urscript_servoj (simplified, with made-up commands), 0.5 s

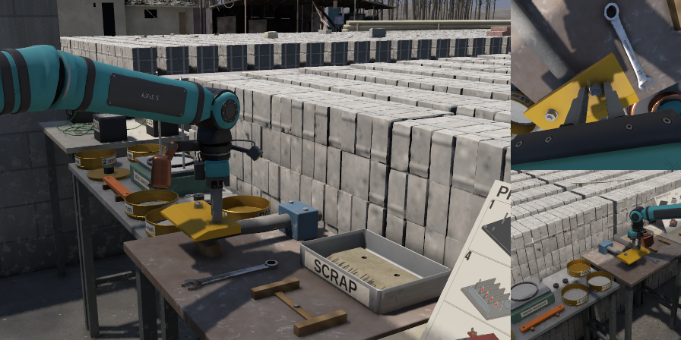R joints -24 7 97 0 76 -140, 667 268 111, 0 0 -100, -28 -96 0, 27. Camera 252 -833 511, 40 88 -25, 91 -42 -1
servoj([-0.4159, 0.1202, 1.6921, 0.0029, 1.3246, -2.4394])
rq_move(193)

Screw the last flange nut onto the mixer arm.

servoj([-0.4159, 0.1224, 1.6904, 0.0016, 1.3268, -2.2403])
rq_move(255)
